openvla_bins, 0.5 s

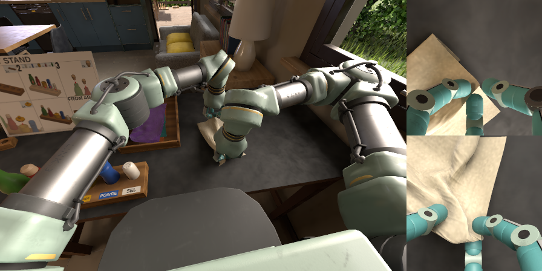R 72 66 501, -3 50 87, 17 86 -49, 21, tips 0 -39 147, 8 2 145, -8 3 146. L 42 -94 649, -2 45 90, -13 -89 44, 9, tips 0 18 147, 11 -6 148, -6 -3 145. Base. Head -10 48. Camera 478, 0 -66 -75

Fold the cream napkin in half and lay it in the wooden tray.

128 128 128 128 128 128 11 128 128 128 128 128 128 128 128 128 128 126 132 126 129 129 93 128 141 128 139 122 128 118 123 128 128 128 128 128 128
